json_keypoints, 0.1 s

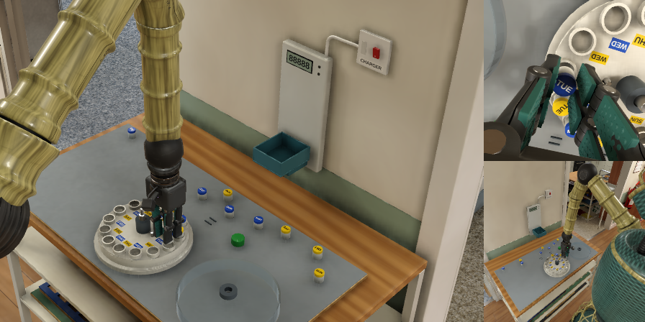R 565 -156 106, 0 0 -100, 13 99 0, 21. Base. Camera -396 -1066 1243, 66 48 -58, 60 -80 2
{"arm": {"points": [564.7, -156.5, 226.1, 562.0, -176.5, 106.1, 567.1, -136.0, 106.1]}, "base": [0.0, 0.0, 0.000]}

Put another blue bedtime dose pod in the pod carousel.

{"arm": {"points": [564.8, -156.7, 216.9, 562.4, -174.4, 96.8, 567.0, -138.6, 96.9]}, "base": [0.3, 0.0, 0.000]}
